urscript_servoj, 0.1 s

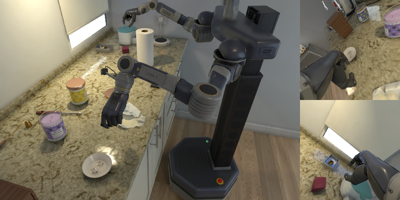R joints 83 83 -61 80 71 -56 7, 553 -555 201, 40 -10 -91, 89 -22 41, 16, tips 15 25 124, 15 68 125, 6 44 74, -10 40 66, -21 39 60. L joints 54 95 -82 85 57 -97 86, 555 383 106, -1 0 -100, -51 -86 0, 18, tips 17 -24 107, 17 -70 107, 6 -43 74, -10 -40 66, -21 -40 59. Torso joints 539. Base. Camera 423 985 678, -2 -80 -61, -100 3 -1
servoj([1.4477, 1.4531, -1.0643, 1.3943, 1.2319, -0.9784, 0.1172]) # right
rq_move(213) # right
set_thumb([0.015, 0.025, 0.124]) # right
set_index([0.015, 0.068, 0.125]) # right
set_middle([0.006, 0.044, 0.074]) # right
set_ring([-0.010, 0.040, 0.066]) # right
set_little([-0.021, 0.039, 0.060]) # right
servoj([0.9457, 1.6626, -1.4382, 1.4777, 1.0032, -1.6926, 1.4930]) # left
rq_move(208) # left
set_thumb([0.017, -0.024, 0.107]) # left
set_index([0.017, -0.070, 0.107]) # left
set_middle([0.006, -0.043, 0.074]) # left
set_ring([-0.010, -0.040, 0.066]) # left
set_little([-0.021, -0.040, 0.059]) # left
set_torso([0.539])
set_base([0.000, 0.000, 0.0000])

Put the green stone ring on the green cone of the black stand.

servoj([1.4473, 1.4523, -1.0651, 1.3943, 1.2309, -0.9775, 0.1173]) # right
rq_move(212) # right
set_middle([0.006, 0.044, 0.075]) # right
set_little([-0.021, 0.039, 0.059]) # right
servoj([0.9118, 1.6548, -1.4666, 1.2844, 0.9736, -1.6695, 1.5019]) # left
rq_move(209) # left
set_index([0.017, -0.069, 0.107]) # left
set_middle([0.007, -0.043, 0.074]) # left
set_little([-0.022, -0.040, 0.059]) # left
set_base([0.000, 0.000, 0.0001])
